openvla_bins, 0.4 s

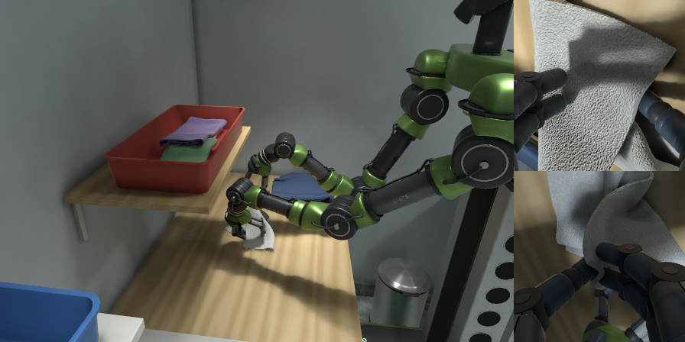R -12 82 1341, -20 87 44, 93 32 -20, 0, tips 0 -8 146, 12 6 148, -12 4 147. L -13 237 1297, 46 64 62, -89 37 28, 52, tips 0 35 146, 12 -33 146, -12 -34 146. Base. Camera 806, 0 -90 -43

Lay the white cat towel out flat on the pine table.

128 128 128 128 128 128 0 128 128 128 128 128 128 128 128 128 129 128 128 128 128 128 106 128 128 128 128 128 128 128 128 128 128 128 128
